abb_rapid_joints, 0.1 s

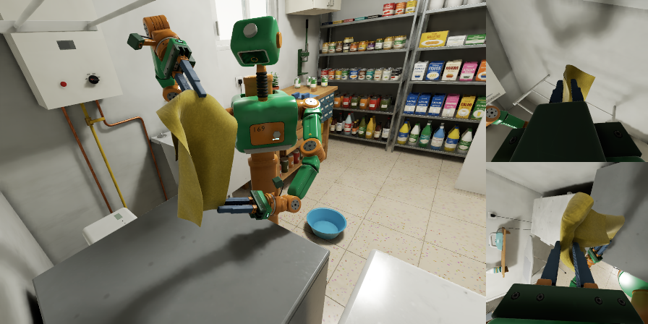R joints -36 140 89 52 115 -94 -113, 445 -196 420, 64 40 -66, -40 -56 -72, 22. L joints 67 -7 -115 36 -114 -56 38, 468 -183 137, 30 -90 33, 95 24 -21, 15. Torso joints 753. Camera 951 -117 510, -89 1 -46, 6 99 -9
T_ROB_R: MoveAbsJ [-35.6,140.3,89.2,51.9,115.4,-93.7,-112.9], vmax, fine, tool0;
T_ROB_R: g_MoveTo 22.4;
T_ROB_L: MoveAbsJ [66.9,-7.2,-115.3,36.0,-114.2,-55.5,37.5], vmax, fine, tool0;
T_ROB_L: g_MoveTo 15.0;
Set_torso [753.0];

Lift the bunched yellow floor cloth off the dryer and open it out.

T_ROB_R: g_MoveTo 13.1;
T_ROB_L: MoveAbsJ [67.0,-7.3,-115.3,36.0,-114.2,-55.4,37.6], vmax, fine, tool0;
